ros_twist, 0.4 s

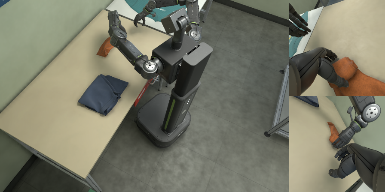R 535 -153 915, 0 1 -100, 44 90 0, 38, tips 13 14 104, 18 65 105, 3 64 105, -10 65 102, -24 67 92. L 590 21 857, 6 36 -93, 34 87 36, 74, tips 13 4 104, 17 -83 105, 4 -82 105, -11 -83 103, -23 -83 89. Base. Camera -481 847 2158, 35 -39 -86, -69 -72 5

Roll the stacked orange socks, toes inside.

right_twist: {linear: {x: 0.000, y: 0.000, z: 0.000}, angular: {x: 0.00, y: 0.00, z: 0.00}}
right_gripper: {position: 0.038}
right_thumb: {thumb_x: 0.000, thumb_y: 0.000, thumb_z: 0.000}
right_index: {index_x: 0.000, index_y: 0.000, index_z: 0.000}
right_middle: {middle_x: 0.000, middle_y: 0.000, middle_z: 0.000}
right_ring: {ring_x: 0.000, ring_y: 0.000, ring_z: 0.000}
right_little: {little_x: 0.000, little_y: 0.000, little_z: 0.000}
left_twist: {linear: {x: 0.000, y: 0.000, z: -0.011}, angular: {x: 0.00, y: 0.00, z: 0.00}}
left_gripper: {position: 0.074}
left_thumb: {thumb_x: 0.000, thumb_y: 0.000, thumb_z: 0.000}
left_index: {index_x: 0.000, index_y: 0.000, index_z: 0.000}
left_middle: {middle_x: 0.000, middle_y: 0.000, middle_z: 0.000}
left_ring: {ring_x: 0.000, ring_y: 0.000, ring_z: 0.000}
left_little: {little_x: 0.000, little_y: 0.000, little_z: 0.000}
cmd_vel: {linear: {x: 0.000, y: 0.000}, angular: {z: 0.000}}
